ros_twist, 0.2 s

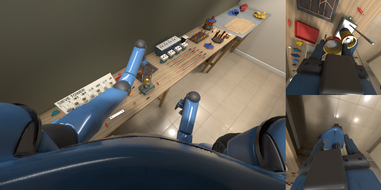R 381 -292 98, 0 0 -100, -43 -90 0, 69. L 675 47 228, 0 1 -100, -54 -84 -1, 58. Base. Camera 97 3 839, 48 2 -88, 5 -100 0

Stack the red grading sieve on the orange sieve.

right_twist: {linear: {x: 0.000, y: 0.000, z: 0.000}, angular: {x: 0.00, y: 0.00, z: 0.00}}
right_gripper: {position: 0.069}
left_twist: {linear: {x: -0.120, y: -0.173, z: -0.018}, angular: {x: -0.03, y: -0.01, z: 1.20}}
left_gripper: {position: 0.048}
cmd_vel: {linear: {x: 0.000, y: 0.000}, angular: {z: 0.00}}
